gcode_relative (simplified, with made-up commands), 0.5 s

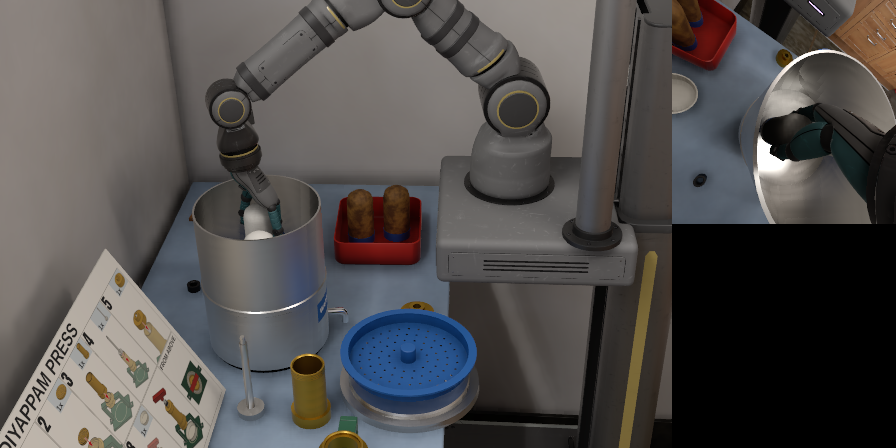R 483 125 936, 45 -18 -88, -82 32 -48, 52, tips 14 34 105, 18 99 100, 3 98 105. Base. Camera 142 1476 1780, 12 -84 -53, -99 -11 -5

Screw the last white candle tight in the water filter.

G91 G1 X-14.2 Y-13.4 Z0.1 A-0.2 B-0.1 C-47.8 S36.9
M100 (thumb) -1.4 -9.9 3.8
